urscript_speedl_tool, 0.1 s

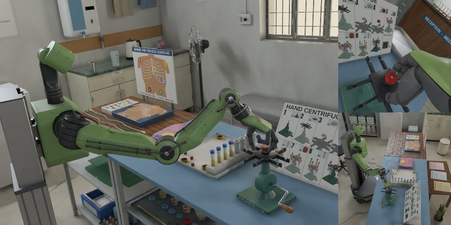R 278 569 1137, 1 100 0, 96 -1 -29, 41, tips 15 22 124, 26 81 126, 7 75 126, -10 40 66. Base. Camera 791, -3 33 94, 100 10 0

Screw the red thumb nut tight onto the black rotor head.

speedl(in_tool([0.005, 0.053, -0.015, 0.00, 0.07, -0.13]), a=5)
rq_move(162)
set_thumb([0.000, 0.000, 0.000])
set_index([0.000, 0.000, 0.000])
set_middle([0.000, 0.000, 0.000])
set_ring([0.000, 0.000, 0.000])
set_base([-0.002, 0.000, -0.01])
